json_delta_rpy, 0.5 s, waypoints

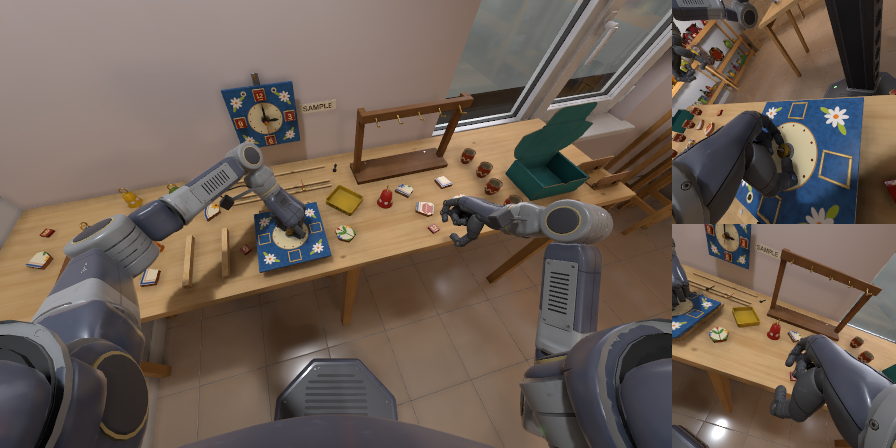R 434 -267 991, -1 34 -94, 98 17 6, 19, tips 17 23 107, 17 71 107, 6 43 74, -9 40 66, -21 39 59. L 494 129 887, 0 0 -100, 54 84 1, 12, tips 18 -28 106, 18 -65 107, 6 -44 64, -10 -41 58, -22 -41 52. Base. Head 0 55. Camera 106 0 1488, 57 0 -82, 0 -100 0

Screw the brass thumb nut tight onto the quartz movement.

{"right": {"position": {"x": 0.0, "y": 0.2, "z": 0.0}, "thumb": {"thumb_x": 0.0, "thumb_y": -0.2, "thumb_z": 0.1}, "index": {"index_x": 0.0, "index_y": 0.1, "index_z": 0.1}, "middle": {"middle_x": 0.0, "middle_y": 0.0, "middle_z": 0.1}, "little": {"little_x": 0.2, "little_y": 0.0, "little_z": 0.1}}, "left": {"position": {"x": -1.4, "y": 2.8, "z": -1.2}, "rotation": {"roll": 0.4, "pitch": -0.1, "yaw": 56.5}, "grip": 0.13, "thumb": {"thumb_x": -0.8, "thumb_y": 0.7, "thumb_z": 0.1}, "index": {"index_x": 0.0, "index_y": -0.9, "index_z": -0.2}, "middle": {"middle_x": 0.0, "middle_y": 0.9, "middle_z": 8.9}, "ring": {"ring_x": 0.1, "ring_y": 0.7, "ring_z": 6.2}, "little": {"little_x": 1.4, "little_y": 2.6, "little_z": 4.8}}, "base": {"forward": 0.1, "left": 0.1, "turn_left": 0.0}}
